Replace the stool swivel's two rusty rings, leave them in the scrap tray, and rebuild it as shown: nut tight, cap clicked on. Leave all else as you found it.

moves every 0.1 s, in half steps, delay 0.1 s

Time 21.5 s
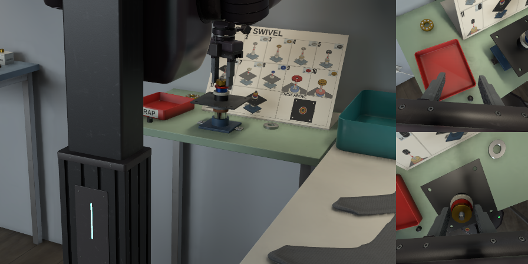C518 R521606683500600500556500417045e564511628 L475602705545585527551500414060e374522667

R501498497500608500500e493500504
R501498497500608500500e497504503
R501498497500606500500e497504503
R501500497500608500500e493500504
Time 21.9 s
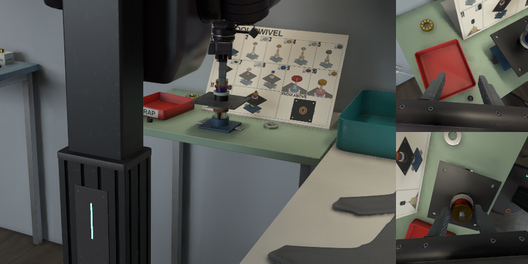C518 R521606684500600500477500403045e564512628 L474602705545585527551500414060e374522667

R501498496500608500500e495502504
R501498496500608500500e497504503
R501500497500602500479e495502504
R501500497500576500500
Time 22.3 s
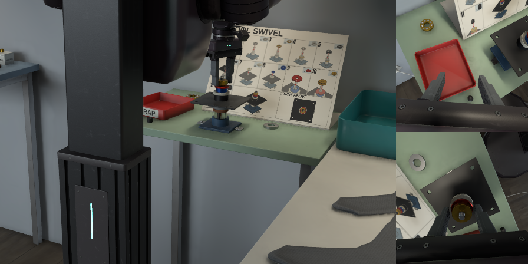C518 R521606683500600500413500450045e564511628 L474602705545585527551500414060e374522667

R501498497500544500500
R501498497500520500500
hold
hold
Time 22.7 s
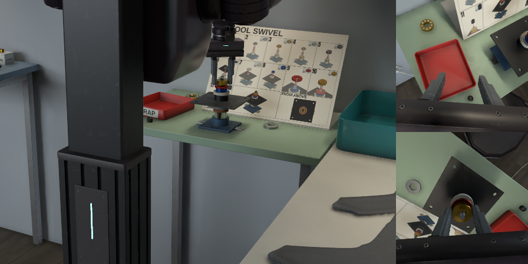C518 R521606684500600500402500478034e565513628 L474602705545585527551500414060e374522667

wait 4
L503498497
hold
hold
L501500497
hold
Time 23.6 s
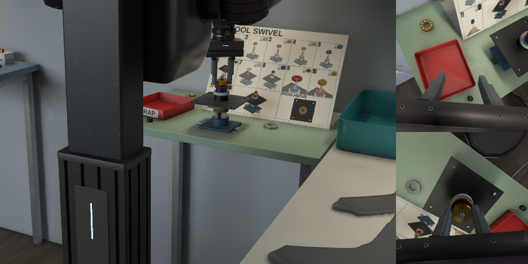C518 R521606684500600500402500478034e565513628 L475602705545585527551500414060e374522667

R503500497500498500500
R503500497500486500500
R501500497500468500500
R501500497500438500500
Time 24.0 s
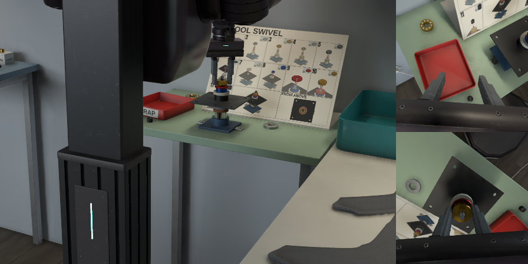C518 R521606684500600500404500470034e564512628 L475603705545585527551500414060e374522667

R501500497500412500500e485476501
R501500497500402500500
R503500497500400500500
R503500497500398500500e483474499
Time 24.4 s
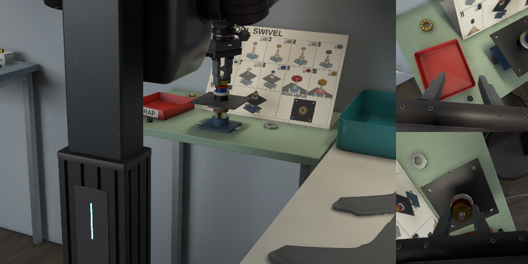C518 R521606684500600500442500418034e562507628 L475603705545585527551500414060e374522667

R503500497500398500500
R503500497500400500500
R503500497500400500500e479474501
R503500497500400500500
